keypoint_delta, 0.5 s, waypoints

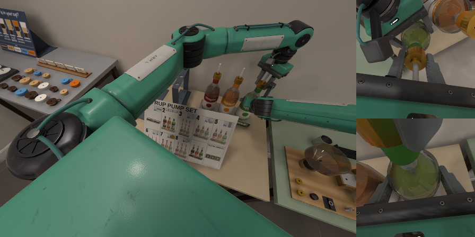R 395 519 481, 25 64 73, 95 0 -32, 82. L 395 399 481, 0 100 0, -46 0 89, 36. Base. Head 35 54. Camera 688, 0 82 58, 100 0 0

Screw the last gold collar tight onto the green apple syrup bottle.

R500500500509500497490500503 L499501501489501508517499489 B500500500
